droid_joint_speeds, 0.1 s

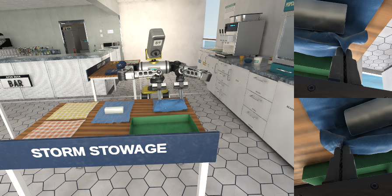R joints 91 11 -89 107 62 -93 94, 439 33 905, 50 1 -87, -2 100 0, 2. L joints 65 55 -59 130 57 -95 66, 437 204 905, 50 1 -87, -2 100 0, 2. Torso joints 321. Base. Camera 1585 -16 1377, -93 -4 -38, -2 100 -6

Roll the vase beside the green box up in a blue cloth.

[-0.13, -0.06, -0.23, 0.31, -0.37, -0.08, 0.39, 1.00, -0.31, 0.19, -0.14, 0.38, -0.47, 0.18, 0.24, 1.00, 0.000, 0.000, 0.000, 0.00]
